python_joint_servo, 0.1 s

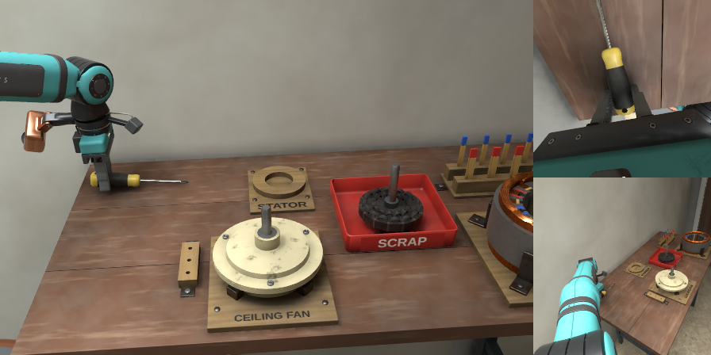R joints -71 -11 123 0 68 -132, 211 432 24, 0 -1 -100, 39 -92 1, 32. Camera 841 -394 639, -26 80 -53, 95 30 -3
arm.servo_j([-1.239, -0.192, 2.147, -0.005, 1.190, -2.305])
arm.gripper.move(0.032)

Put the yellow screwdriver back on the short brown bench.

arm.servo_j([-1.240, -0.187, 2.155, -0.003, 1.180, -2.305])
arm.gripper.move(0.030)
